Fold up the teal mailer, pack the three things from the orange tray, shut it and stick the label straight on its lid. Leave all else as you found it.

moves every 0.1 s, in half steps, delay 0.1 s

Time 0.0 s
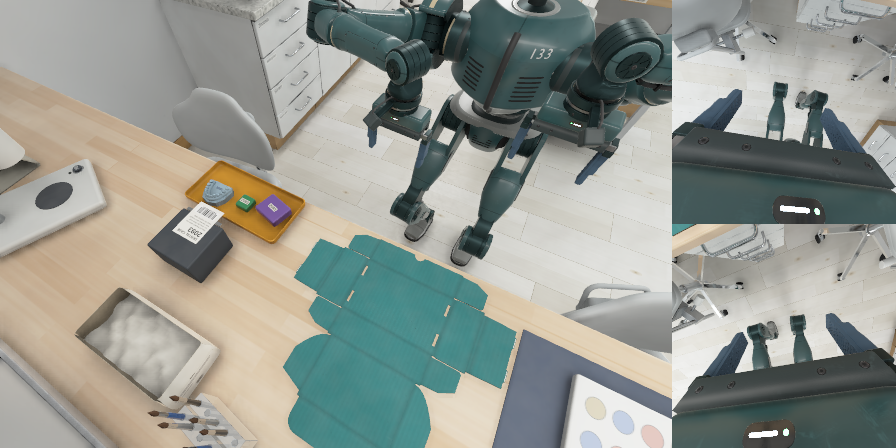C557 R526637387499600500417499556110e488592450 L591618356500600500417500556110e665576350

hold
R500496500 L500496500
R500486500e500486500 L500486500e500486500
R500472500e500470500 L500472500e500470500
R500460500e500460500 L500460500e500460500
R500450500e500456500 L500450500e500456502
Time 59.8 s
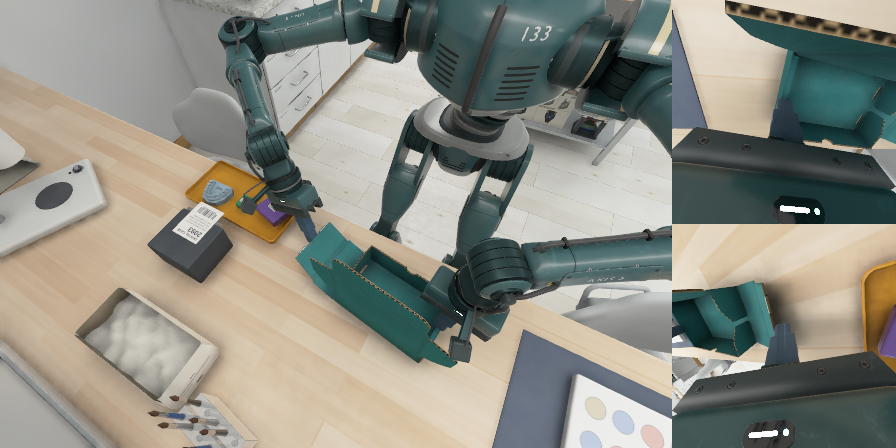C557 R480651339529589464428545552000e443592429 L538647291490599499421493560000e618584299

R540462470517502521500e512474419
R544466467518500523500e520470406
R552474460521500522500
R557484455521502520510
R554490461517502517508
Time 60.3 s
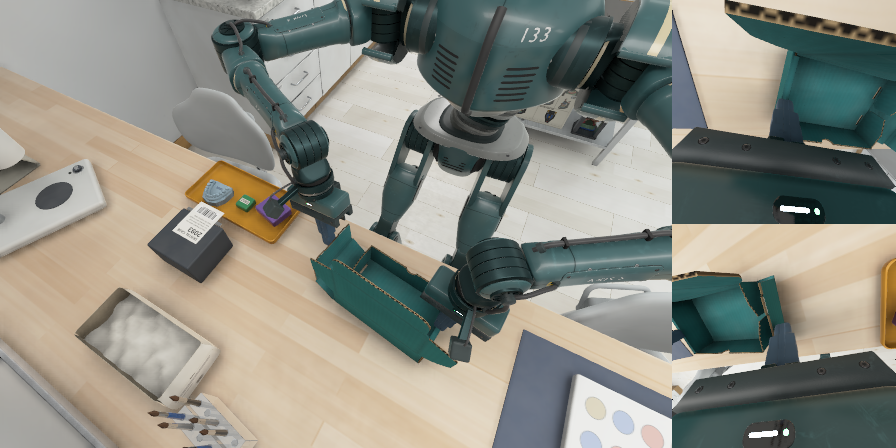C557 R491641331510597479422521559000e448584406 L538647291490599498421493560000e618585299

R542496469513500517520
R528510478512500514500
R519520485510500512531
R509528493508500510500
R503532496508500510517
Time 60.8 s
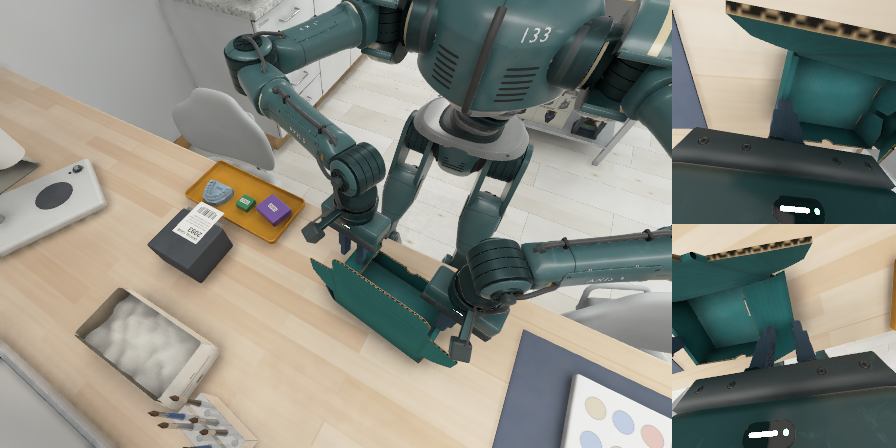C557 R501640323496600491421502561025e459581387 L538647291490599499421493560000e618585299

R505532497508500512500
R509530493508500512500
R510532492508500510500
R510534492507500507500
R505536495
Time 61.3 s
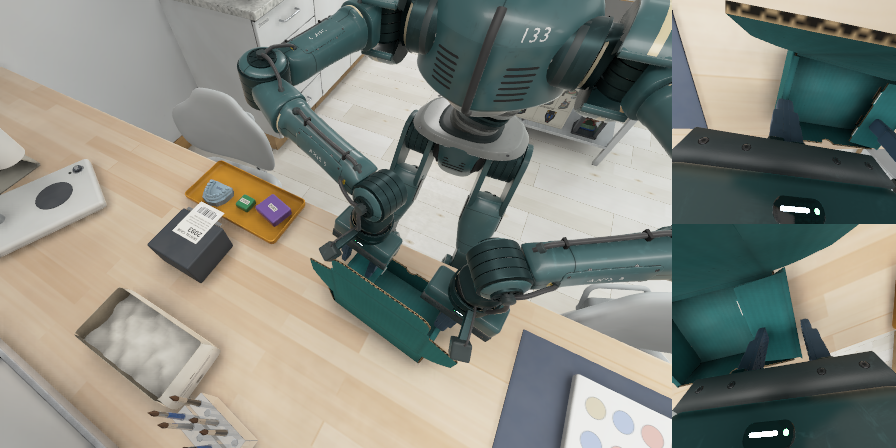C557 R503648322485599500421488561046e465584380 L538647291490599498421493560000e618585299

R503536496502500500496
R498528500
R494520501500500500489
R491512503e498498502
R491506505500500500490
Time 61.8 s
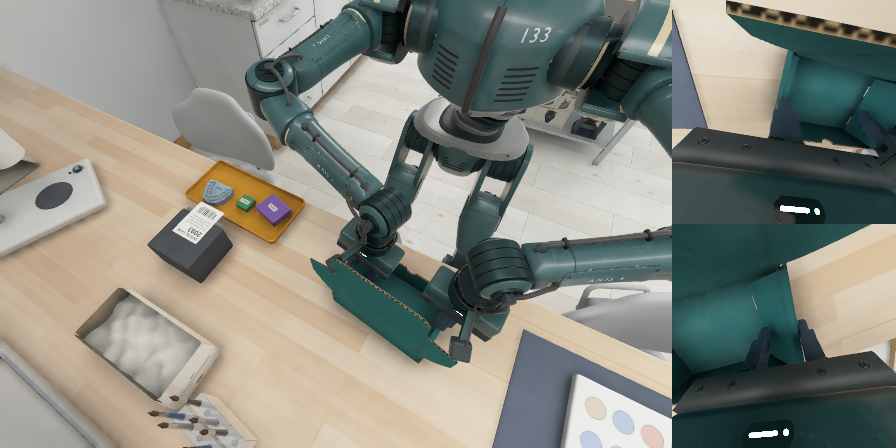C557 R504655321484599501422486561034e467587378 L538647291490599498421493560000e618585299

R493502503500500498485
R494500501498500498490
R493502503498500498490
R495502503500500500490
R496502501504500503491
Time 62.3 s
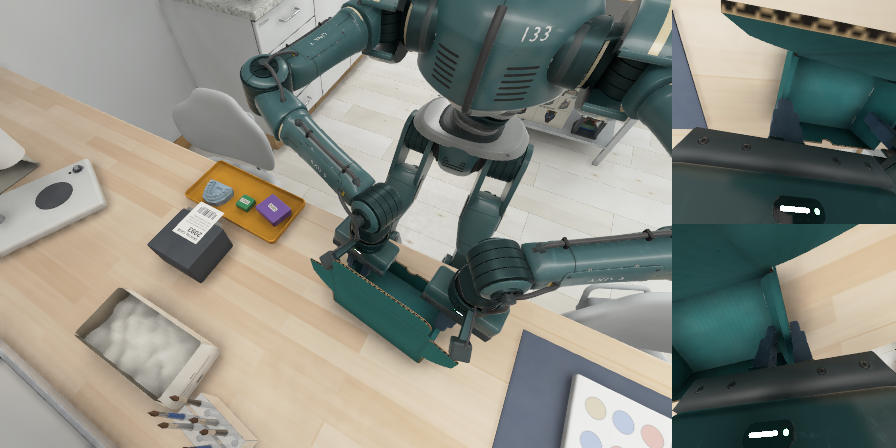C557 R503655322488599498421491561018e464587381 L538647291489599498421493560000e618584299

R496504501505500507500
R496508501511500516500
R498510500518500523500
R498512502522502528500
R498514502522502528500
